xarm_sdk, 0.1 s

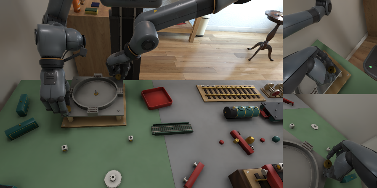R 534 -271 79, 0 1 -100, 100 -6 0, 18, tips 17 23 123, 26 70 125, 6 44 75, -13 40 67. L 375 -85 79, 1 1 -100, 36 93 1, 8, tips 16 -29 123, 25 -62 124, 6 -44 64, -13 -42 57. Base. Camera 903 -112 510, -68 18 -71, 17 98 9
right.set_servo_cartesian([533.5, -270.6, 78.7, -180.0, -0.4, 86.6])
right.set_gripper_position(156)
right.move_thumb(16.8, 22.8, 123.4)
right.move_index(25.6, 69.8, 125.0)
right.move_middle(5.6, 44.1, 74.6)
right.move_ring(-13.1, 40.2, 66.8)
left.set_servo_cartesian([375.1, -84.9, 79.4, 179.3, 0.5, 159.0])
left.set_gripper_position(73)
left.move_thumb(15.7, -28.6, 122.8)
left.move_index(24.9, -62.3, 124.4)
left.move_middle(5.6, -44.4, 63.9)
left.move_ring(-13.4, -41.6, 57.0)
base.move(0.0, 0.0, 0.0)

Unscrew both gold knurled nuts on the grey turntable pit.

right.set_servo_cartesian([532.6, -270.6, 77.5, -179.9, 0.1, 70.6])
right.move_thumb(16.9, 22.6, 123.4)
right.move_index(25.1, 69.1, 124.9)
right.move_middle(5.6, 44.1, 74.7)
right.move_ring(-13.1, 40.2, 66.9)
left.set_servo_cartesian([375.5, -84.1, 79.3, 179.8, 0.9, 175.0])
left.set_gripper_position(0)
left.move_thumb(18.8, -40.8, 119.2)
left.move_index(23.9, -49.3, 119.5)
left.move_middle(5.6, -45.4, 63.2)
left.move_ring(-13.4, -42.2, 56.8)
